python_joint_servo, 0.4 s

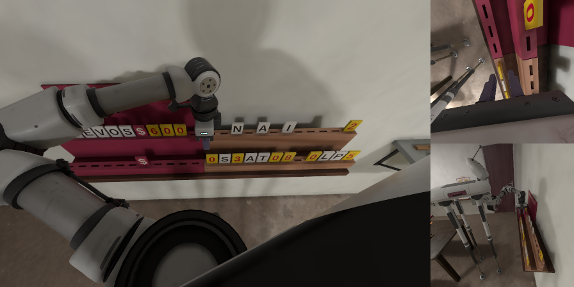R joints -47 106 76 132 69 89 25, 551 -130 1015, 0 0 -100, 93 -37 0, 26. Torso joints 644. Base. Head -23 52. Camera 239 -29 1428, 56 -24 -79, -39 -92 0
arm.servo_j([-0.820, 1.845, 1.329, 2.308, 1.205, 1.558, 0.431])
arm.gripper.move(0.026)
torso.move(0.644)
base.move(0.000, 0.000, 0.000)
head.move(-0.400, 0.911)

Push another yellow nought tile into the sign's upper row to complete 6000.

arm.servo_j([-0.777, 1.791, 1.493, 2.384, 1.357, 1.459, 0.348])
head.move(-0.398, 0.911)
